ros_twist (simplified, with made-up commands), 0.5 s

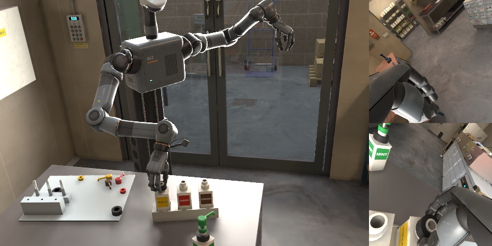R 585 -330 1031, 0 0 -100, 47 -88 0, 41, tips 17 16 124, 26 74 125, 6 73 125, -14 43 57. L 427 539 1379, 0 0 -100, -90 -44 0, 5, tips 17 -36 124, 24 -57 125, 6 -57 125, -13 -40 67. Base. Camera 1709 -929 1906, -75 49 -43, 57 82 -7

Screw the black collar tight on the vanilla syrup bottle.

right_twist: {linear: {x: -0.002, y: 0.002, z: -0.001}, angular: {x: 0.01, y: 0.01, z: 2.00}}
right_gripper: {position: 0.050}
right_thumb: {thumb_x: 0.000, thumb_y: -0.005, thumb_z: 0.000}
right_index: {index_x: 0.002, index_y: 0.009, index_z: 0.000}
right_middle: {middle_x: 0.000, middle_y: 0.012, middle_z: 0.000}
right_ring: {ring_x: 0.000, ring_y: -0.005, ring_z: 0.017}
left_twist: {linear: {x: 0.000, y: 0.000, z: 0.000}, angular: {x: 0.00, y: 0.00, z: 0.00}}
left_gripper: {position: 0.005}
left_thumb: {thumb_x: 0.000, thumb_y: 0.000, thumb_z: 0.000}
left_index: {index_x: 0.000, index_y: 0.000, index_z: 0.000}
left_middle: {middle_x: 0.000, middle_y: 0.000, middle_z: 0.000}
left_ring: {ring_x: 0.000, ring_y: 0.000, ring_z: 0.000}
cmd_vel: {linear: {x: 0.000, y: 0.000}, angular: {z: 0.000}}
